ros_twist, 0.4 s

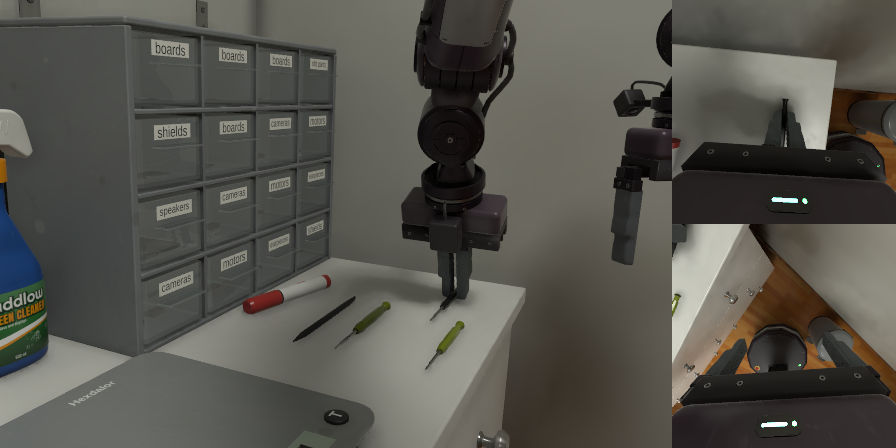R 505 -100 97, 0 0 -100, 0 -100 0, 110. L 667 50 17, 24 -24 -94, -71 -71 0, 7. Camera 39 433 247, 92 -33 -21, -33 -94 3

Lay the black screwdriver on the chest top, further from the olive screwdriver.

right_twist: {linear: {x: 0.000, y: 0.000, z: 0.000}, angular: {x: 0.00, y: 0.00, z: 0.00}}
right_gripper: {position: 0.110}
left_twist: {linear: {x: 0.000, y: 0.001, z: -0.005}, angular: {x: 0.00, y: 0.00, z: 0.00}}
left_gripper: {position: 0.000}
